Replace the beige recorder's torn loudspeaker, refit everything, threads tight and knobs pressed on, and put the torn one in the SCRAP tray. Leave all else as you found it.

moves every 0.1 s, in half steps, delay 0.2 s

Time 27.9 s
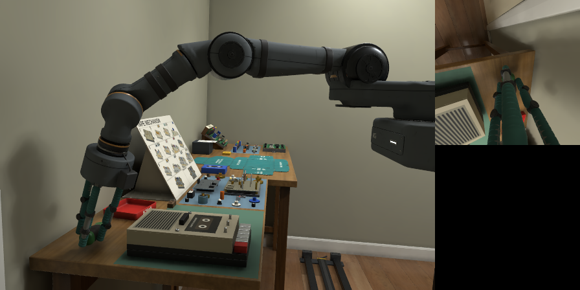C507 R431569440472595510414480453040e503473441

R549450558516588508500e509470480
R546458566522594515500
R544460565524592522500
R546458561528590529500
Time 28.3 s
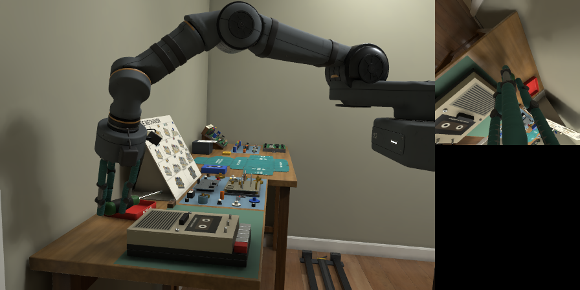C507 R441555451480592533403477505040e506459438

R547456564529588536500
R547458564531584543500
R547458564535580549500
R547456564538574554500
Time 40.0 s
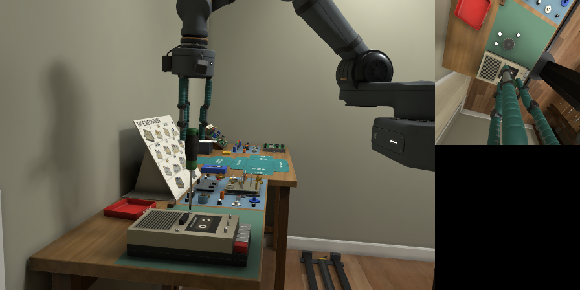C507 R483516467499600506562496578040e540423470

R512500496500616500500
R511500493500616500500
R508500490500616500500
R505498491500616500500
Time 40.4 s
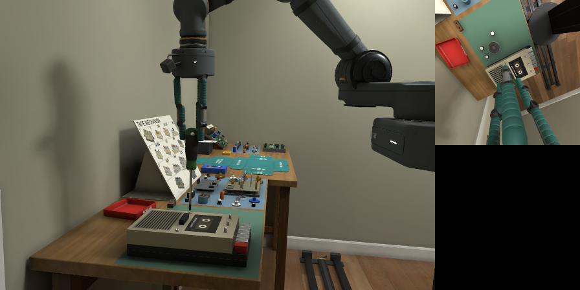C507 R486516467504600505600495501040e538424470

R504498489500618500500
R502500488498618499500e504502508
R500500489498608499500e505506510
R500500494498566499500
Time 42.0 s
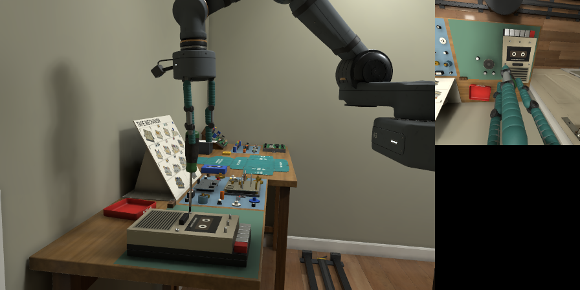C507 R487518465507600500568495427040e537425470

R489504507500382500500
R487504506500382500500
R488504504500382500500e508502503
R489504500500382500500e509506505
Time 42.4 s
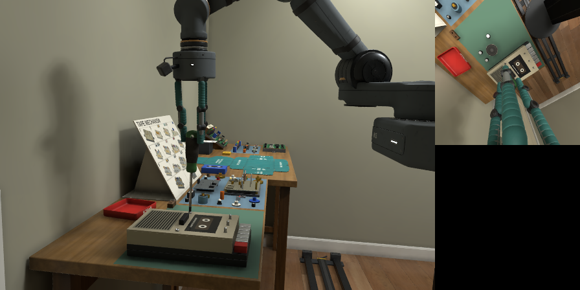C507 R486518467504600505600496507040e538424469

R488504498500382500500
R489504494500382500500
R490504492500382500500
R493504491500382500500
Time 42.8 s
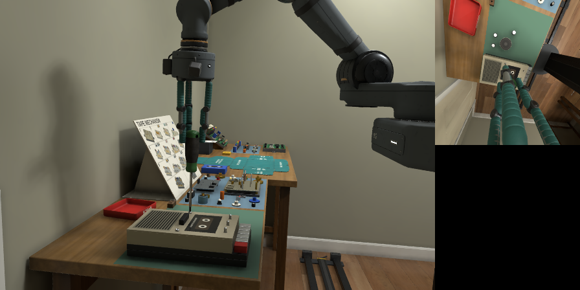C507 R483518467498600506558496582040e539424470

R495504490500382500500
R498504489500382500500
R500504487500382500500
R502504488500382500500
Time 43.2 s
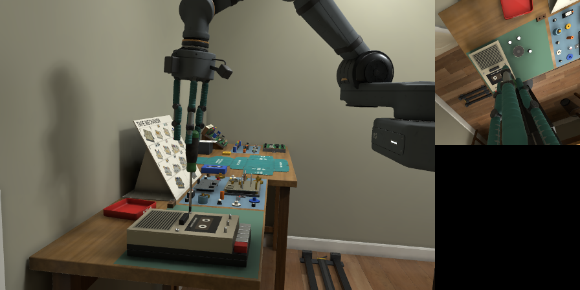C507 R482518466494600502473496596040e541423470

R504504489500382500500
R506504489500382500500
R509504493500382500500
R508504495500390500500e496508505
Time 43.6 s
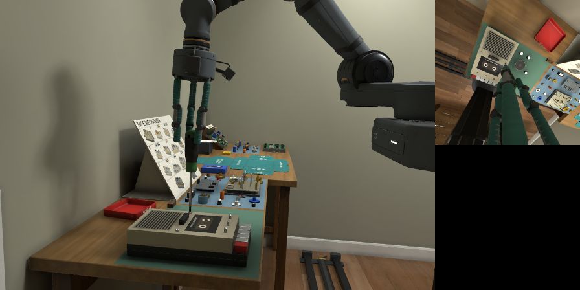C507 R482518463494600496408496539040e541423471

R505504498500430500500e496510505
R503504499
hold
hold
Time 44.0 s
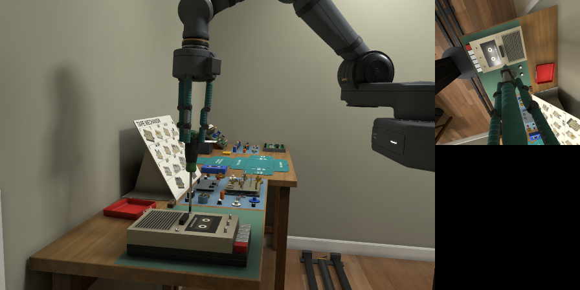C507 R484518462498600493406496467040e540424472

R498496499
R497488501500508500500
R495488502500548500500
R492494504500592500500
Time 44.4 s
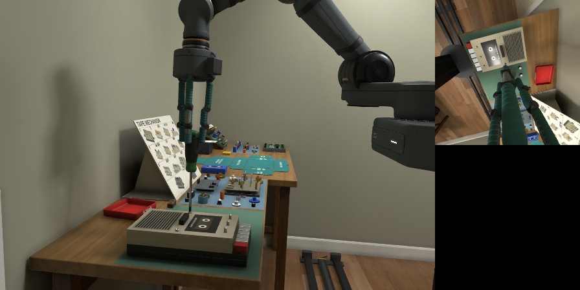C507 R484517462498600493406496466040e540424472

R491500507498612499500
R492500510498616499500
R494500511500616500500
R496500511500616500500
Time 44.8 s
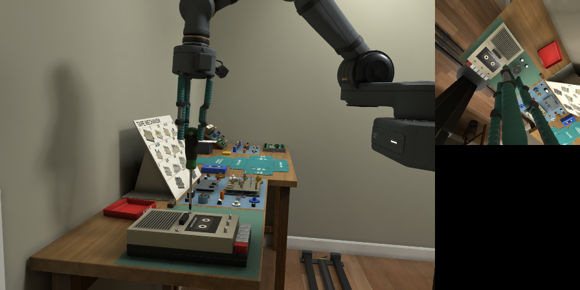C507 R482516463495600495403496523040e541423472

R498498510500616500500e500504496
R502498511498618499500e498506499
R506500513498618499500
R507500511500616500500
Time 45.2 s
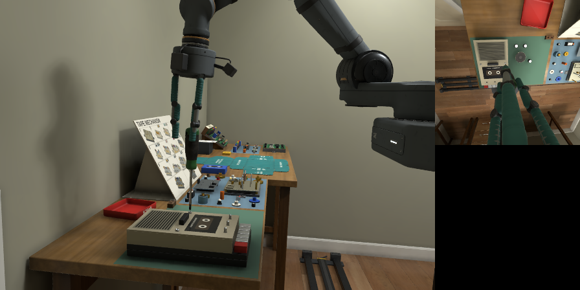C507 R481516465494600501456496590040e541422471

R509500505500616500500
R509500505500616500500
R511500504500616500500
R512500502500618500500
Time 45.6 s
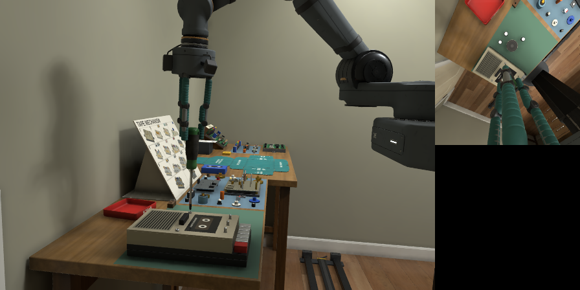C507 R483516467497600506543496590040e540422470

R513500499498618499500e496510505
R512500496498616499500e496508505
R511500493500616500500e496502500
R508500490500616500500e497500501
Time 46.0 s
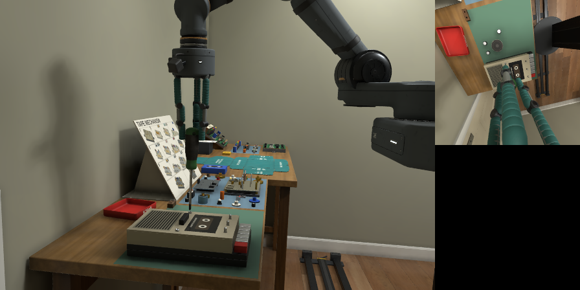C507 R485516468503600506597496523040e539423470

R504500489500616500500e499502504
R504500489500616500500
R502500488498616499500
R500500489498610499500
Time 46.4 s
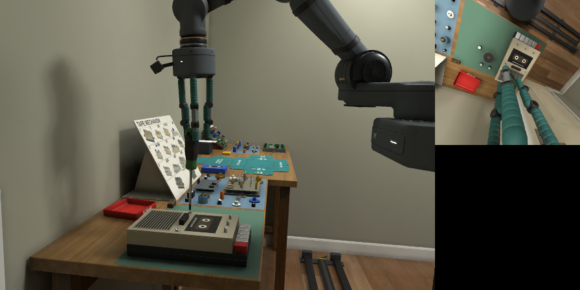C507 R487516466507600502579496439040e538424470

R498498493500568500500
R499498497500522500500
hold
R500500500500500500500
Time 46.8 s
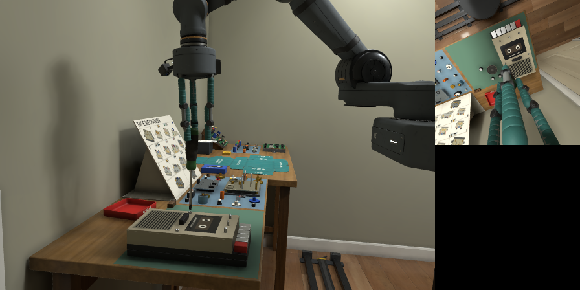C507 R487516464506600497518495402040e538423471

hold
hold
R500508500
R500514500500492500500
R502512505500452500500
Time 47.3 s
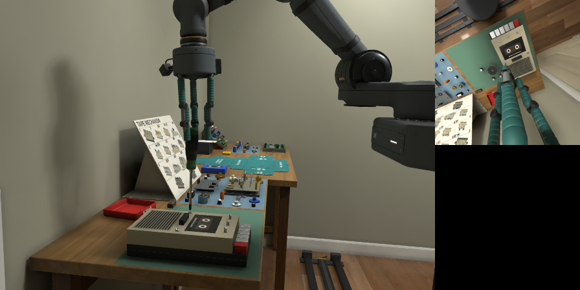C507 R487516464506600496517495402040e538424471

R503504510502408501500
R500504511502386501500
R498504512502382501500
R494504511500382500500
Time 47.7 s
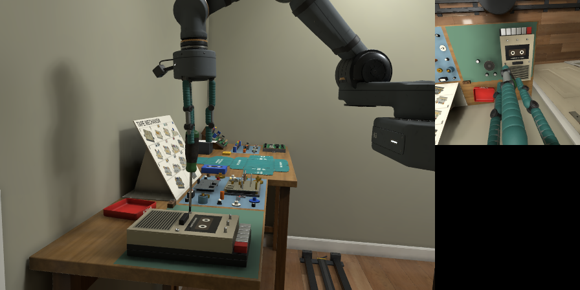C507 R487518465507600500559496420040e538424470

R492504510500382500500e504508501
R491504507502382501500e506506500
R490504505500382500500
R488504504500382500500
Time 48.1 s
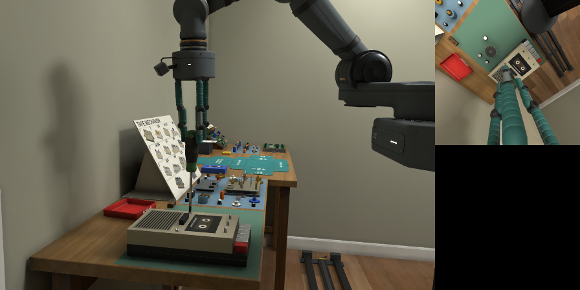C507 R486518467505600505600496496040e538424470

R487504500500382500500
R488504498500382500500
R489504494500382500500
R492504493500382500500
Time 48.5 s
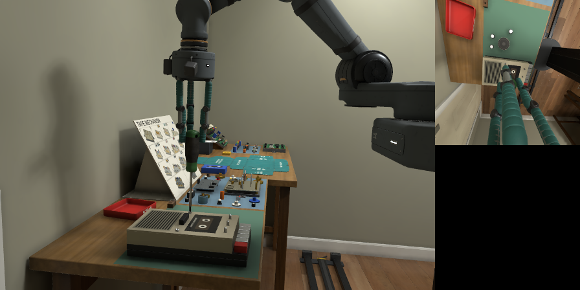C507 R484518468499600506566496575040e539424470

R493504491500382500500
R495504490500382500500
R496504488500384500500
R500504487500382500500
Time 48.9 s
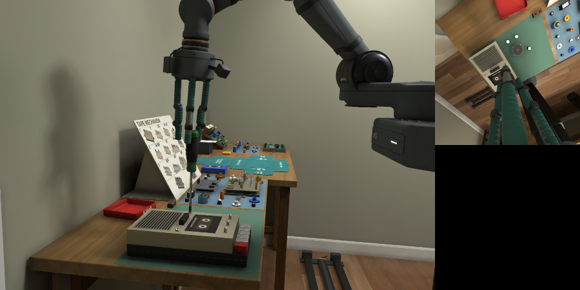C507 R482518466494600503483496598040e540423470

R502504488500382500500
R506504489500382500500e501508509
R508504490500382500500e499510508
R509504493500382500500
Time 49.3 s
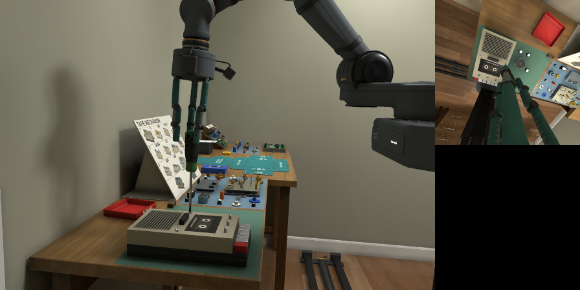C507 R482518463494600497413496549040e541422471

R509504493500392500500
R506504496500432500500
R503504499500476500500
hold
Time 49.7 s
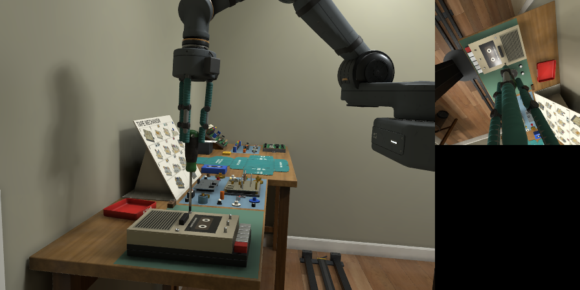C507 R484517462498600494405496470040e540424472

hold
R500496500
R499488502500508500500
R495488502500548500500
